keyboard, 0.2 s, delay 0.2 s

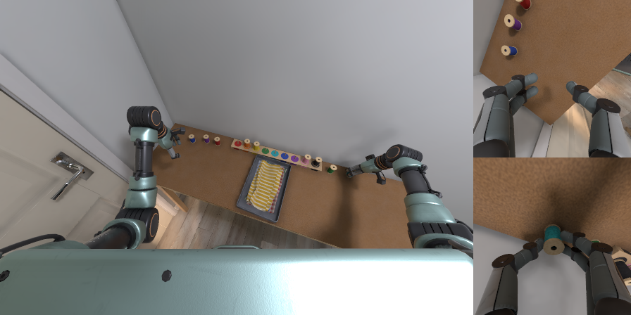R 582 693 377, -5 97 25, -98 0 -20, 22, tips 0 -20 145, 12 20 147, -12 19 146. L -264 559 419, 6 97 22, 25 20 -95, 44, tips 0 31 146, 12 -30 146, -12 -30 147. Base. Head 0 56. Camera 732, 0 83 56, 100 0 0

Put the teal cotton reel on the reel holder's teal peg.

R> r14 x16
